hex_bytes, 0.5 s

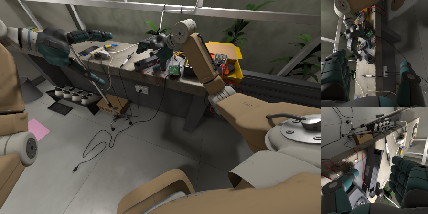R -60 314 628, -59 65 48, -51 -76 41, 98, tips 0 -63 180, 43 61 183, 14 61 183, -14 61 183, -43 61 183. L -257 231 447, 72 54 44, -21 77 -60, 156, tips 0 96 181, 43 -93 184, 14 -93 184, -14 -93 184, -43 -93 184. Camera 390, 0 78 63, 100 0 0

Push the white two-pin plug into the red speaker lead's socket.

7A87F47F18035999FB5E4800800800800800800800800800800800800800800800800800800800800800000800800800800800800800800800800800800800800800
